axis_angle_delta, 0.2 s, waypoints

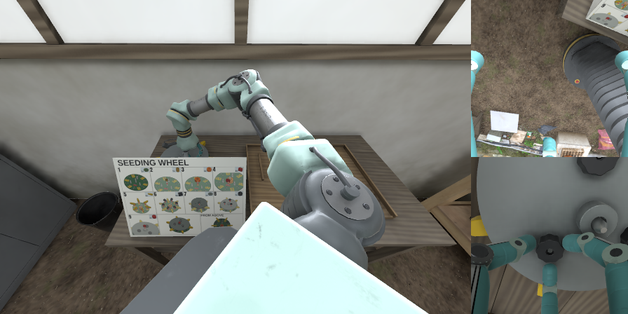R 573 -329 891, 0 -1 -100, 55 -84 1, 34, tips 0 -25 146, 22 12 146, -21 13 147. L 496 190 1209, 0 0 -100, 0 -100 0, 142, tips 0 82 147, 71 -41 147, -71 -41 147. Base. Head -50 46. Camera 79 -62 1444, 44 -53 -72, -77 -64 0

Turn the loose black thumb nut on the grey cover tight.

right position: 0.0 0.0 -0.3; rotation: 0.01 0.01 1.00 41.0; gripper: 2.6; thumb: 0.0 0.4 0.1; index: -0.3 -0.2 0.1; middle: 0.5 -0.3 0.0
left position: 0.0 0.0 0.0; rotation: -0.40 -0.91 -0.05 0.1
head: 0.2 -0.1
